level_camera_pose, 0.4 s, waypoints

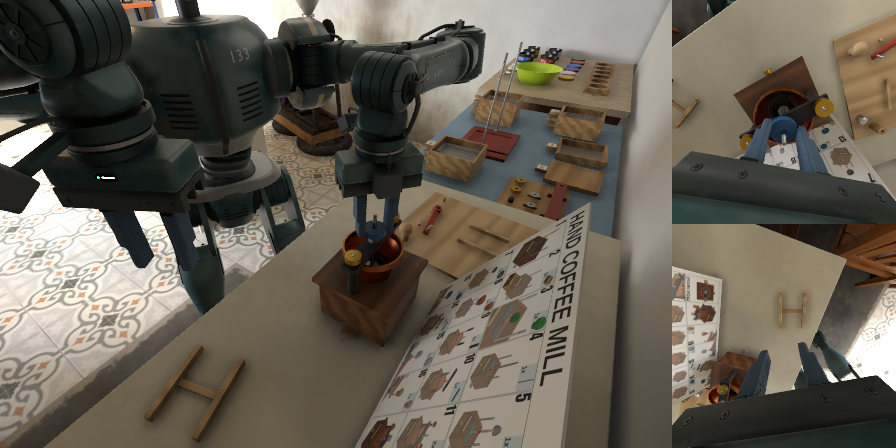R -182 239 256, -1 100 0, -100 -1 9, 40. L 54 322 407, 0 100 0, 97 0 24, 34. Base. Camera 512, -1 62 79, 100 2 0
R455560314499600500400499509040 L514580352500600500597500524034 B500500500

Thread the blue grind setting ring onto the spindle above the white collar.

L514580352500600501597499524000
